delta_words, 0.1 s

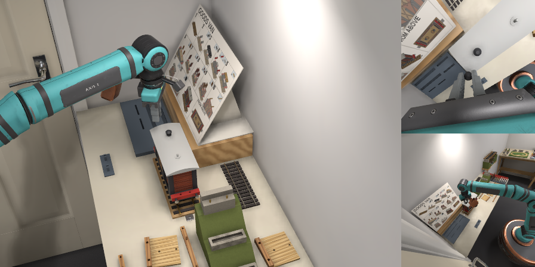R -174 1027 1259, 0 100 1, -16 1 -99, 17. Base. Camera 1243, -3 66 75, 100 4 0

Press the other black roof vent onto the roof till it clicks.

R right 30 up 8 near 61 cw 2 close 10
